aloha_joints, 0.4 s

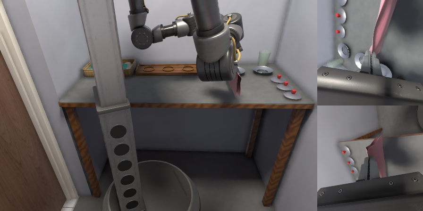R joints 14 3 -45 103 -64 -107 38, 410 -58 154, 46 -18 -87, -80 33 -50, 2. L joints -2 -5 -17 108 7 -78 75, 479 108 154, 46 -19 -87, -80 33 -50, 2. Torso joints 945. Base. Camera -156 -756 511, 25 81 -52, 94 -32 -5
[-0.032, -0.084, -0.291, 1.882, 0.128, -1.359, 1.311, 0.02, 0.237, 0.051, -0.779, 1.790, -1.112, -1.875, 0.666, 0.02, 0.945, 0.000, 0.000, 0.000]

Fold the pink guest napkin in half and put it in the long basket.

[-0.033, -0.085, -0.289, 1.883, 0.127, -1.358, 1.310, 0.00, 0.238, 0.050, -0.781, 1.789, -1.113, -1.876, 0.667, 0.00, 0.945, 0.000, 0.000, 0.004]
